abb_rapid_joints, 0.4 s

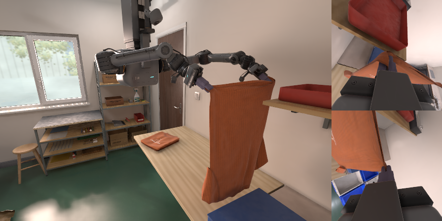R joints 93 29 -83 83 -52 -37 45, 748 -103 1486, 84 12 -53, 54 -19 82, 3. L joints 102 34 -112 49 -22 19 130, 847 296 1485, 78 -38 -50, -15 -88 44, 7. Torso joints 742. Base. Camera 1163 -689 1587, -74 61 -27, 64 77 -2
T_ROB_R: MoveAbsJ [93.0,29.0,-82.9,83.2,-51.6,-36.7,45.4], vmax, fine, tool0;
T_ROB_R: g_MoveTo 2.7;
T_ROB_L: MoveAbsJ [102.2,34.1,-112.0,48.8,-21.7,19.5,129.9], vmax, fine, tool0;
T_ROB_L: g_MoveTo 6.9;
Set_torso [742.3];
Set_base [0.0,0.0,0.0];

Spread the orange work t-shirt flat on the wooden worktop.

T_ROB_R: MoveAbsJ [93.0,29.0,-82.9,83.2,-51.5,-36.7,45.4], vmax, fine, tool0;
T_ROB_R: g_MoveTo 0.0;
T_ROB_L: MoveAbsJ [102.2,34.1,-112.0,48.8,-21.7,19.4,129.9], vmax, fine, tool0;
T_ROB_L: g_MoveTo 0.0;
